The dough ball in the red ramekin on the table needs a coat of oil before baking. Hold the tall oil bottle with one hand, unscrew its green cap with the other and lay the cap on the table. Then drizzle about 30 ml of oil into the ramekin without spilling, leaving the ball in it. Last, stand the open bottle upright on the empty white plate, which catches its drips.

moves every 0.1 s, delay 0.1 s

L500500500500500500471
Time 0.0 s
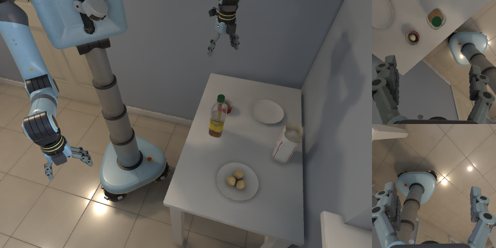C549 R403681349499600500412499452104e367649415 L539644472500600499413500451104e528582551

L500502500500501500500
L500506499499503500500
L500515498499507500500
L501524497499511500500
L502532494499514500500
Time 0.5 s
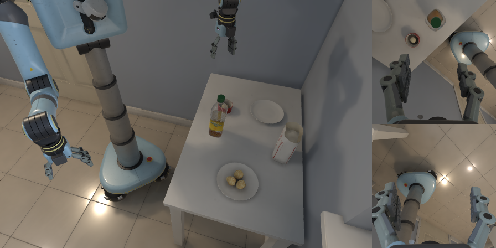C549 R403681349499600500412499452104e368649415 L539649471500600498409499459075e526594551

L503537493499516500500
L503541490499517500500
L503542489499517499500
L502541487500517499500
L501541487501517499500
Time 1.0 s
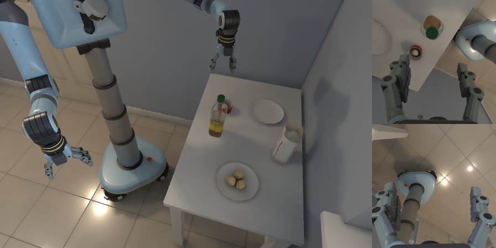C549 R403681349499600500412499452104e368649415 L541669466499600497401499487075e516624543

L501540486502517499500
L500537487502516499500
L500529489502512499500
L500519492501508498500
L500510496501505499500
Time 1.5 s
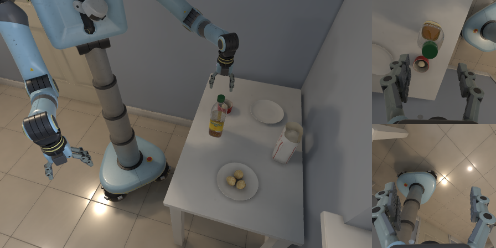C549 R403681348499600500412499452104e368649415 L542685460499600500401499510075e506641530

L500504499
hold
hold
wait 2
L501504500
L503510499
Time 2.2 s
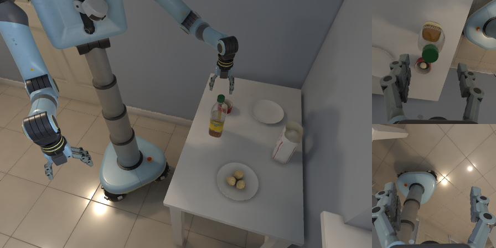C549 R403681349499600500412499452104e368649415 L542687459500600500401500512075e505642529

L504519499
L504525499499500499500
L502527500
L501524500
L500516500
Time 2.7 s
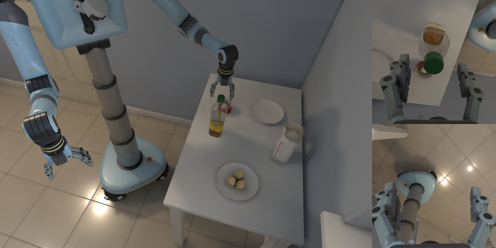C549 R403681349499600500412499452104e368649415 L544698459500600500401500512075e501646527

L500509500
L500504501
hold
hold
L500499500500500500460
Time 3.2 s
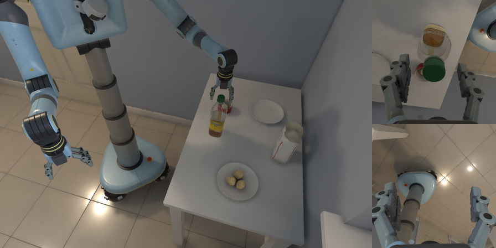C549 R403681349499600500412499452104e368649415 L544701459500600500401500512075e500646527

L499499500500500500460
L499499500500500500460
L499500500500500500464
L500500500
hold
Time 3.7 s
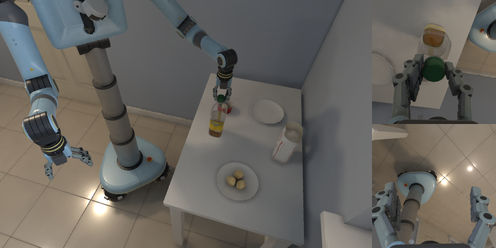C549 R403681349499600500412499452104e368649415 L544701459500600500401500512035e500647527

hold
hold
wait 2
L500499500
L500495500
L500489500
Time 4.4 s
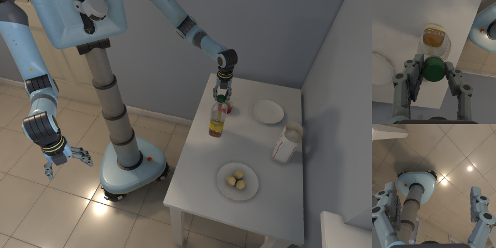C549 R403681349499600500412499452104e368649415 L544701459500600500401500512034e500646527

L500479500
R499499501 L499472500
L500466500
L500467500
L500474500
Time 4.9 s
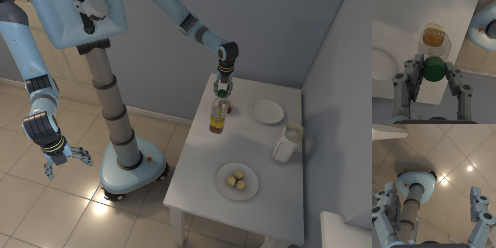C549 R403681349499600500412499452104e367649415 L544689459500600500401500512034e505642529

L499483500
hold
L500496500
hold
hold
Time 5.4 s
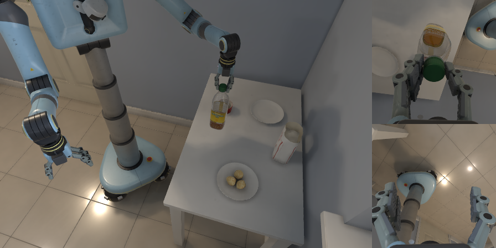C549 R403681349499600500412499452104e367649415 L544683459500600500401500512034e507640529

hold
R501500500499499499500 L498498497500502500500
R504500500499498497500 L496497491499505500500
R508501499498496495500 L493495482497509500500
R511502498496494492500 L491494475496513499500
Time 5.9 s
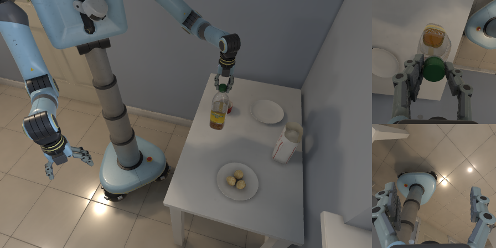C549 R405681349502600499413501450104e367650415 L543683457500600499401500516034e506642526

R514502498495492491500 L489493469495517499500
R516502498495492490500 L489492466495519499500
R517501499495492489500 L488491464495520500500
R517502499495492489500 L488491463495520500500
R517501498494491489500 L487491463495520499500
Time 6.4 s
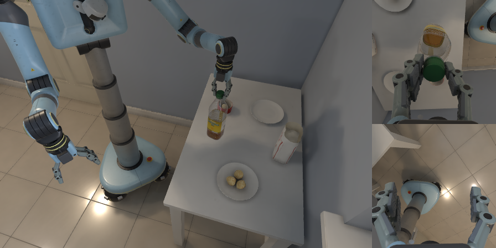C549 R412683348518598492422510439104e365652418 L538680440499600491411503546034e500647511

R517501499494492489500 L487490464495520499500
R516501500494492488500 L487490464495519499500
R516501500495492488500 L487490464495519499500
R516501499494492489500 L486490464496520499500
R516501499494492489500 L486490464496520499500
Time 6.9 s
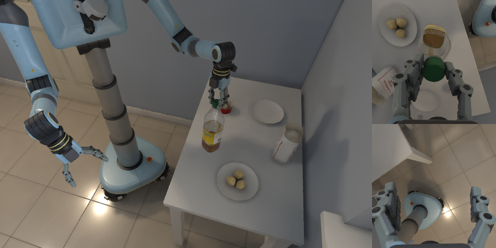C549 R421683347538592488434518427104e362654421 L532676422497599485432509572034e494648493

R516501500494492489500 L486489464496520499500
R516501501494492489500 L485489465496520499500
R516501501494492489500 L484488465496520499500
R516500501494492489500 L484488466496520499500
R516500501494492489500 L484486466496520499500
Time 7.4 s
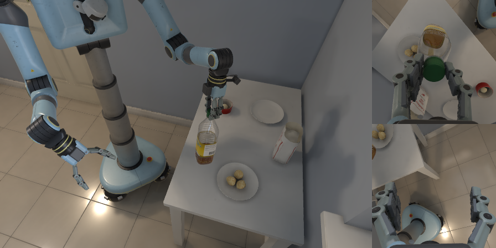C549 R429684347556581485449520417104e360656424 L525671404493598481461514591034e489644477

R516500502494492489500 L483485467497520499500
R516500503494493488500 L482485468497520498500
R516499503494493488500 L482484469498520498500
R517498503494493488500 L481483470498520499500
R517498503493493489500 L481482472498520499500
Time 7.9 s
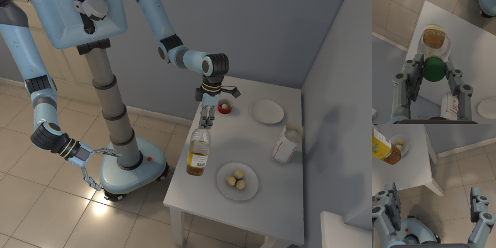C549 R438684348573567486464520409104e359657425 L517664387489598482496518598034e484635461

R517498503493493489500 L481482473498520499500
R516498504493493489500 L480481474499520499500
R515498504493494488500 L479480475499520499500
R515498505493494488500 L479480476499520498500
R516498505493494488500 L479479478499520498500
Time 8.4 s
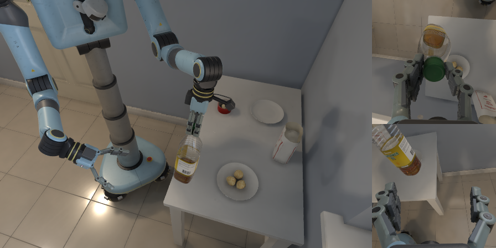C549 R446684350586550488479514403104e360657426 L507655374485598485531519593034e480623449

R517497505493494489500 L478478479500520498500
R517497506493494489500 L478478481500520499500
R517497507493494489500 L477477481499520499500
R517497507493495488500 L477476483499520499500
R516497507493495488500 L477476485499520498500
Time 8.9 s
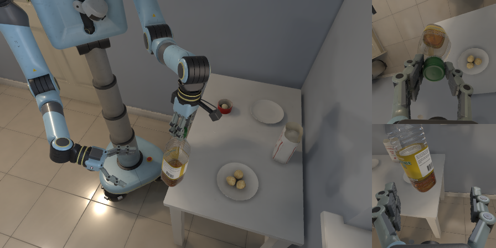C549 R455683352595531493491506401104e363656425 L496645363485598491562517577034e475609439

R515496507493496489500 L478477487500518498500
R514496506493497491500 L480480489500516498500
R510497505495498493500 L485484492500512499500
R506498504497498495500 L490490496499508500500
R503499503 L496494499
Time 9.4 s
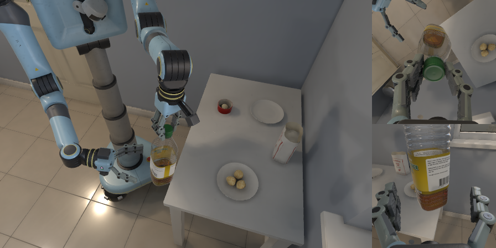C549 R462682355599515496497496400104e367654424 L487636357486599496581514557034e471597434

hold
L500498501500500500500
R499499500
hold
hold
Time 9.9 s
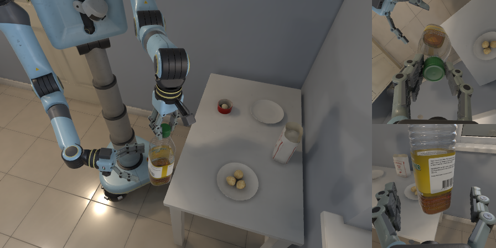C549 R462682355599514497498496400104e367654423 L486636357486599495582514556034e471597434

hold
R499499501 L499498501
hold
hold
R500499501
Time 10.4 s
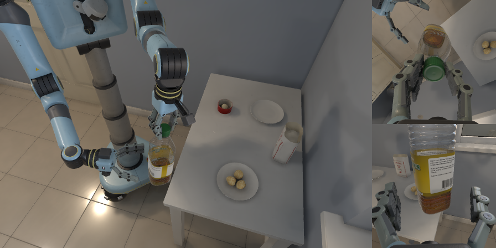C549 R462682355599514497498496400104e367654423 L486635357486599495582514556034e471598434

hold
hold
R504500501
R510501501
R521503501499500500500
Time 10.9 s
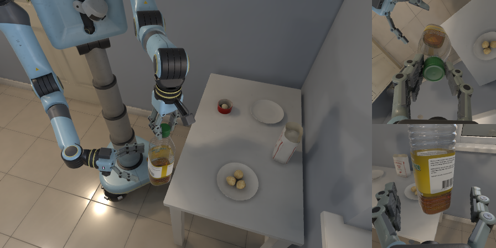C549 R464682355599514497498496400104e368653423 L486635357487599495582514556034e471598434

R529504501
R535504501
R535504500500500500500
R530504500
R523503500
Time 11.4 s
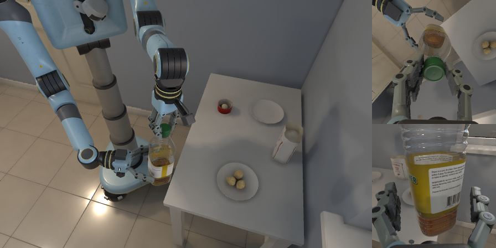C549 R479684355599513497498495400104e380644416 L486635357487599495582514556034e471598434

R514502500
R508500500
R503500500
hold
hold
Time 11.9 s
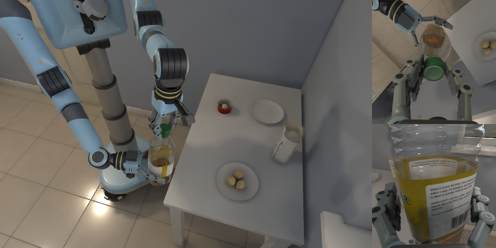C549 R484685355599513497498495400104e384639412 L486635357486599495582514556034e471598434

hold
R500499501500500500468
hold
hold
hold
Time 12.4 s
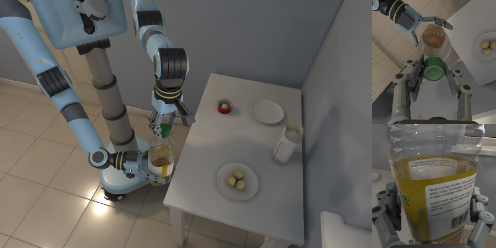C549 R484685355599513497498495400093e384639412 L486635357486599495582514556034e471598434

hold
hold
L499498501500500501500
hold
hold
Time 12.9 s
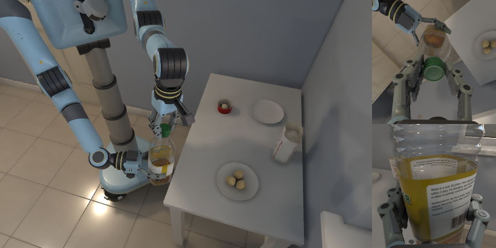C549 R484685355599513498498495400080e384639412 L486635357486599495582514555034e471597434

hold
hold
R500500500
hold
hold
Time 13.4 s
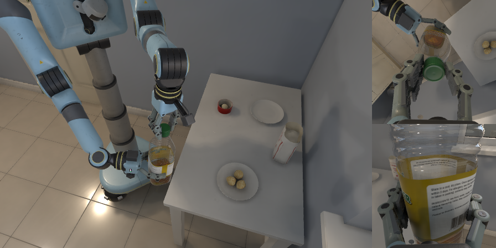C549 R484685355599513498498494400079e385639412 L486635357486599495582514555034e471597434

hold
L500498501501491501500
L500498501503482501500
L500498500504469501500
L500498501506459502500
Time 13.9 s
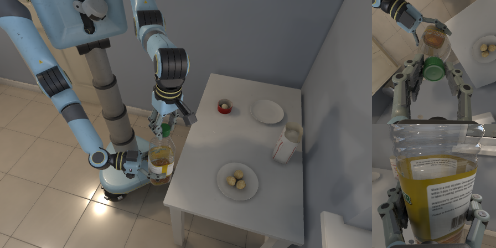C549 R484685355599514499499495400079e385638411 L486635357486599496573513567034e471597434

L500498501507449502500
L500498501508444502500
L500498502509441502500
R499499500 L500498502510441502500
L500498502510441502500
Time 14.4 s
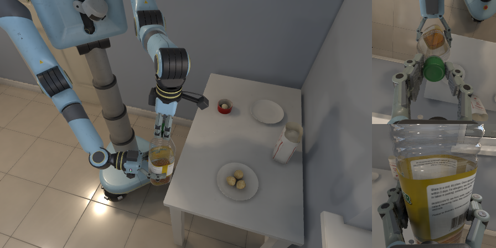C549 R485685355599513497498494400079e385639412 L486635357486599494491504600034e471598435

L500498502510441502500
L499498503510440502500
L499498503510440502500
L499498503510441503500
L499498502510441503500
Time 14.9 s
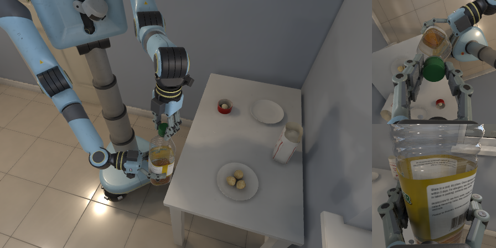C549 R484685355599514497498494400079e384639412 L486635357487599494410491543034e471598435

L499498502510441504500
L499497502510441504500
L499497502509441503500
L499497502509441503500
L499498502509440503500
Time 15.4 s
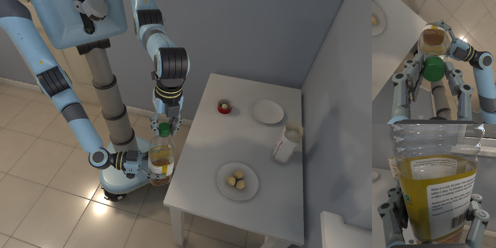C549 R484685355599513497498494400079e384639412 L486635357486599495418486445034e471597434

L499498502509440503500
L499498502509441502500
L499498502509441502500
L499498501510441502500
L500498502510440503500
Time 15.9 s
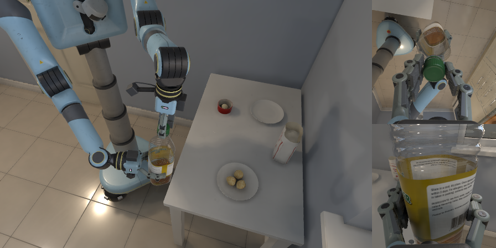C549 R484685355599513497498494400079e384639412 L486635357486599495506495400034e471597434

L500497502510441502500
L499498503510441502500
L499497502510441502500
L499499501508442502500
L500499501506451502500
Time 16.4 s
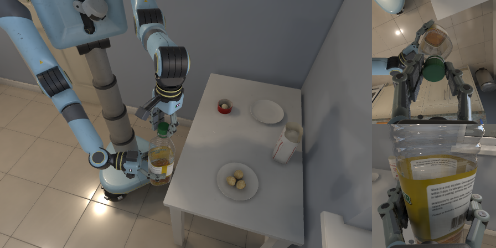C549 R484685355599513497498495400079e384639412 L486634357486599496588511454034e471596434

L500500501505462501500
L500497501503478501500
L500495501
L500495501500499500500
L500498501
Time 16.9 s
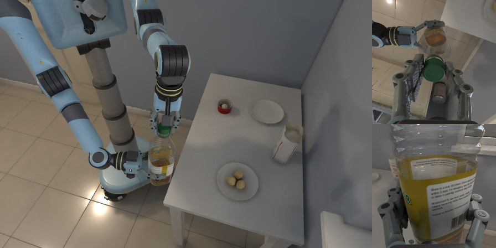C549 R484685355599513497498495400079e384639412 L486633357486599495599514498034e471596434

hold
hold
L500495501
L501489501
L507483503500502499500
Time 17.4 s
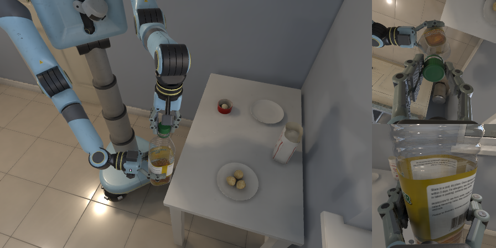C549 R484685355599513497498495400079e384639412 L487632357486599495599514498034e471595434

L514482505501504497500
R498499502500499500500 L524486508501508494500
R495500503500498500500 L533493510502511492500
R491502506501495500500 L539502512503514490500
R488503509501493499500 L542507513504516489500
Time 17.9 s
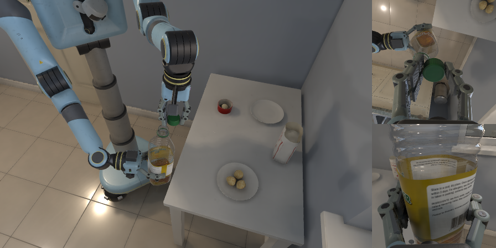C549 R483685356599513499500495400079e383640412 L497626361494600499599506486034e476590434

R486504512501492498500 L541512513504517488500
R485505515501491498500 L540515512504517488500
R486506520501491498500 L538520511504517488500
R487506523501491498500 L535523510504517488500
R488507525501491498500 L532528509504517488500
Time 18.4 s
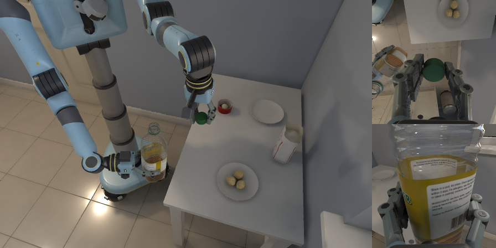C549 R476688363599510513514497401079e380641411 L518634367514599505590489458034e480594437

R488506524501491498500 L529531508504517488500
R486506524501491498500 L526536507504517488500
R485506524501491498500 L524539506504517487500
R485506523501491497500 L521541506504516487500
R486505524502491497500 L519542505503516486500
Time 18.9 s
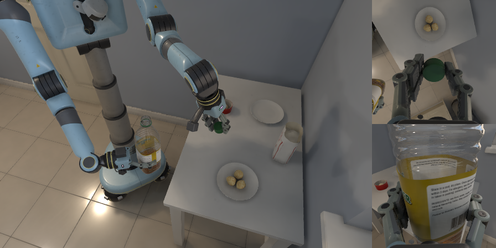C549 R470692375596507529529499404079e377645414 L532651370536593506571477433034e479608441

R488505524501491498500 L516544506503516486500
R490505526501492498500 L514545507503516486500
R493504526501494498500 L511544508503516487500
R496504524501495498500 L510544509503516487500
R498502518 L508543510503516486500
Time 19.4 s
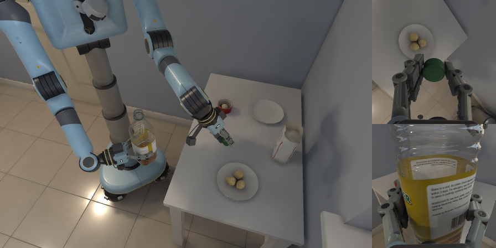C549 R465695387591503540540500409079e375648418 L540673373557582499543469415034e475626448

R499500511500498499500 L507542511503516486500
R499500506 L505540512503516487500
L505538513503516487500
L504536514503516487500
L504534514503517487500
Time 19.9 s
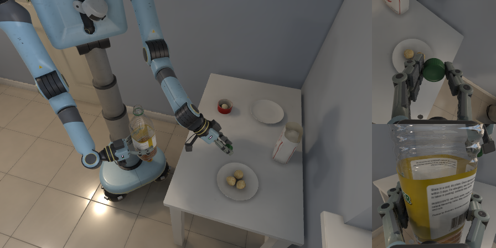C549 R464696391590501543543499410079e375649420 L544693379573567486511469406034e469640460

L503532515503517488500
L503530516504517489500
R500499500 L502528517504517489500
L501526517504517489500
L501525517504518490500
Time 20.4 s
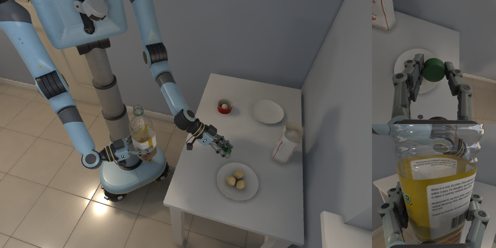C549 R464696391590501543543499410079e375649420 L546708386579553469478477405034e467651473

L501523517504518491500
L501522518505518491500
L500521518505518492500
L500519519506518493500
L500518519506519493500
